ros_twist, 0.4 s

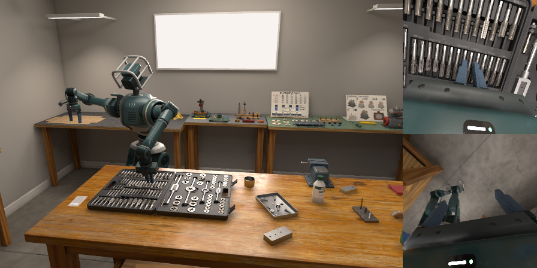R 301 -368 241, 0 1 -100, 0 -100 -1, 110. L 388 496 44, -30 -16 -94, -48 88 1, 13. Base. Camera 1371 1609 756, -76 -58 -29, -61 80 -1

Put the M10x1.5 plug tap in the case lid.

right_twist: {linear: {x: 0.000, y: 0.000, z: 0.000}, angular: {x: 0.00, y: 0.00, z: 0.00}}
right_gripper: {position: 0.110}
left_twist: {linear: {x: 0.014, y: 0.007, z: 0.004}, angular: {x: -0.01, y: -0.02, z: 0.00}}
left_gripper: {position: 0.000}
cmd_vel: {linear: {x: 0.000, y: 0.000}, angular: {z: 0.000}}
